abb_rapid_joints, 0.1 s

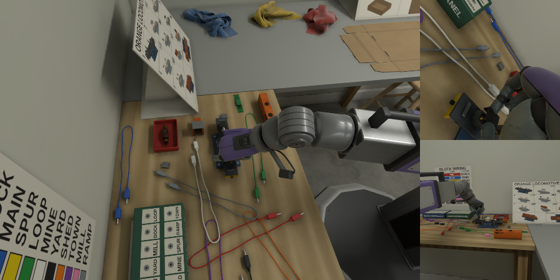R joints 14 95 81 -10 -56 -13, 700 -186 50, -3 -31 -95, 100 -7 0, 0, tips 17 33 104, 18 62 105, 7 33 70, -8 29 64, -17 31 56. Torso joints 495. Base. Camera 804 128 625, -8 -55 -83, -99 14 0
MoveAbsJ [13.6,95.2,80.6,-9.9,-56.0,-13.0], vmax, fine, tool0;
g_MoveTo 0.0;
Set_thumb [17.5,33.4,104.2];
Set_index [18.3,62.2,104.5];
Set_middle [6.8,32.8,70.1];
Set_ring [-7.8,28.8,63.9];
Set_little [-17.1,31.2,56.5];
Set_torso [495.2];
Set_base [0.0,0.0,0.0];

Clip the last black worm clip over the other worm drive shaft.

MoveAbsJ [13.6,94.9,80.8,-9.9,-55.6,-13.0], vmax, fine, tool0;
Set_thumb [18.5,41.4,100.2];
Set_index [20.3,54.2,100.5];
Set_middle [6.7,32.9,70.1];
Set_ring [-8.1,29.2,62.6];
Set_little [-16.5,31.2,57.1];
